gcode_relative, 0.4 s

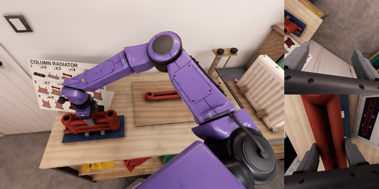R 501 -6 129, 0 0 -100, 89 -45 0, 56. L 469 372 460, 0 0 -100, 0 100 0, 94. Base. Head -33 52. Camera 114 -41 694, 52 -34 -78, -54 -84 0

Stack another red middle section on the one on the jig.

T1 G91 G1 X0.9 Y0.3 Z2.0 A-0.1 B0.2 C0.0 S70.5
